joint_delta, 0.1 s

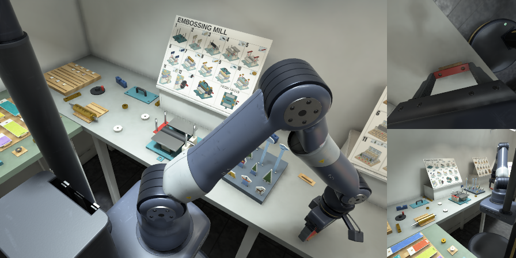R joints 56 42 91 0 47 61, 309 -371 11, 0 0 -100, -89 45 0, 83. Torso joints 454. Base. Camera -195 -220 702, 65 37 -66, 54 -84 5

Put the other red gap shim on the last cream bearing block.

R500490500500510500490 B500500500
